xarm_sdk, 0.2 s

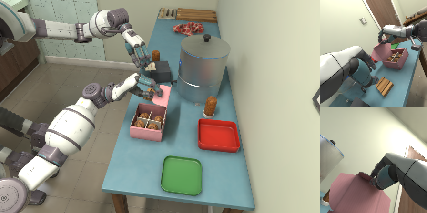R 849 -13 204, 94 -2 -35, 35 0 94, 0, tips 22 49 153, 30 68 155, 6 68 156. L 740 226 179, 29 -24 -93, -70 61 -38, 26, tips 21 -35 153, 30 -81 154, 6 -81 154. Base. Camera 916 -685 759, -6 73 -68, 99 11 4
right.set_servo_cartesian([849.2, -12.9, 203.6, 110.4, 0.2, 88.9])
right.set_gripper_position(0)
right.move_thumb(22.0, 49.1, 152.9)
right.move_index(29.9, 68.0, 154.5)
right.move_middle(6.0, 68.3, 155.9)
left.set_servo_cartesian([740.0, 225.6, 179.3, -157.8, 0.1, -130.7])
left.set_gripper_position(184)
left.move_thumb(21.0, -34.9, 153.2)
left.move_index(30.3, -81.2, 154.2)
left.move_middle(6.1, -81.1, 154.2)
base.move(0.0, 0.0, 0.0)

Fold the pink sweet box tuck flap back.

right.set_servo_cartesian([849.7, -13.0, 211.2, 114.9, 0.1, 88.9])
right.move_thumb(23.0, 61.1, 148.9)
right.move_index(29.9, 60.0, 151.5)
right.move_middle(6.0, 62.3, 152.9)
left.set_servo_cartesian([740.4, 225.8, 178.9, -157.9, 0.1, -130.7])
left.move_thumb(21.2, -34.7, 153.2)
left.move_middle(6.1, -80.8, 154.2)
base.move(-0.1, 0.0, 0.0)
